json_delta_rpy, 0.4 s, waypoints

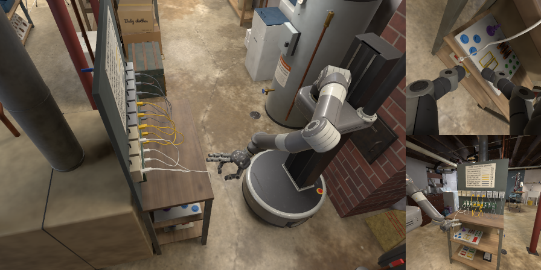R 569 51 706, 67 5 -74, 56 -69 46, 27, tips 0 -26 176, 30 125 157, 0 24 178, -30 124 157. Base. Camera 949 682 1919, -23 -59 -77, -95 32 3

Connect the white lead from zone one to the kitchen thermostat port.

{"arm": {"position": {"x": -1.6, "y": 5.7, "z": -68.4}, "rotation": {"roll": 11.9, "pitch": -0.2, "yaw": -20.3}, "grip": 0.17, "thumb": {"thumb_x": 0.0, "thumb_y": -0.7, "thumb_z": 0.2}, "index": {"index_x": 0.0, "index_y": 0.1, "index_z": -0.1}, "middle": {"middle_x": 0.0, "middle_y": 0.5, "middle_z": 0.0}, "ring": {"ring_x": 0.0, "ring_y": -0.7, "ring_z": 0.7}}, "base": {"forward": 0.1, "left": 0.0, "turn_left": 0.0}}
